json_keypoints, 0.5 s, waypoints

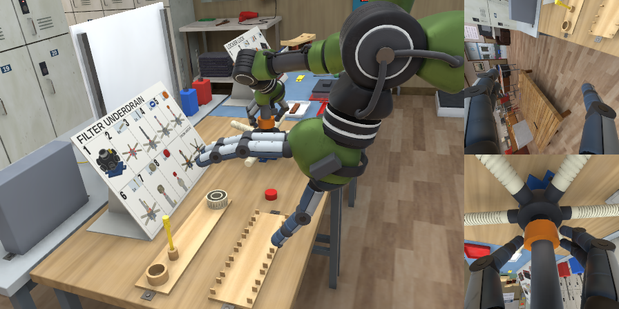R 446 -500 121, 20 -41 -89, 92 40 2, 56, tips 0 -37 145, 12 36 146, -12 36 146. L 356 224 316, 83 1 -56, -56 0 -83, 126, tips 0 75 145, 12 -74 147, -12 -74 147. Base. Camera 257 630 590, 24 -86 -45, -97 -22 -10
{"right": {"points": [422.2, -449.8, 227.5, 411.4, -514.7, 120.2, 480.7, -484.3, 121.6], "thumb": [0.0, -36.7, 145.1], "index": [11.5, 36.2, 146.4], "middle": [-11.5, 35.9, 146.5]}, "left": {"points": [256.8, 223.2, 382.7, 315.3, 223.9, 255.0, 397.1, 224.0, 376.1], "thumb": [0.0, 75.2, 145.4], "index": [11.5, -74.0, 146.6], "middle": [-11.5, -74.0, 146.6]}, "base": [0.0, 0.0, 0.000]}

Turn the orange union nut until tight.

{"right": {"points": [387.4, -498.6, 228.0, 441.4, -539.0, 121.5, 446.2, -461.7, 122.8], "thumb": [0.0, -37.4, 145.1], "index": [11.5, 37.1, 146.4], "middle": [-11.5, 36.9, 146.5]}, "left": {"points": [255.8, 223.3, 382.9, 314.5, 223.9, 255.3, 396.2, 224.1, 376.4], "index": [11.5, -74.1, 146.5], "middle": [-11.5, -74.1, 146.5]}}
